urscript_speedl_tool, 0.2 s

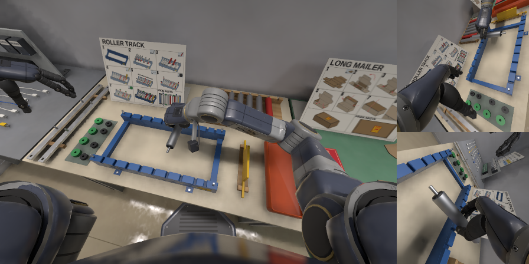R -75 436 323, 2 93 36, -98 -5 20, 25, tips 14 27 124, 22 67 126, 5 66 125, -10 43 56, -22 42 51. L -447 296 310, 0 100 0, -82 0 -58, 96, tips 15 12 123, 21 -106 124, 4 -106 125, -13 -107 122, -28 -104 102. Base. Head 0 56. Camera 559, 0 83 56, 100 0 0

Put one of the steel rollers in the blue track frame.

speedl(in_tool([0.073, 0.231, -0.016, 0.04, 0.01, -0.01]), a=5) # right
rq_move(228) # right
set_thumb([0.000, 0.000, 0.000]) # right
set_index([0.000, 0.000, 0.000]) # right
set_middle([0.000, 0.000, 0.000]) # right
set_ring([0.000, 0.000, 0.000]) # right
set_little([0.000, 0.000, 0.000]) # right
speedl(in_tool([0.000, 0.000, 0.000, 0.00, 0.00, 0.00]), a=5) # left
rq_move(0) # left
set_thumb([0.000, 0.000, 0.000]) # left
set_index([0.000, 0.000, 0.000]) # left
set_middle([0.000, 0.000, 0.000]) # left
set_ring([0.000, 0.000, 0.000]) # left
set_little([0.000, 0.000, 0.000]) # left
set_base([0.000, 0.000, 0.00])
set_head([0.00, 0.00])
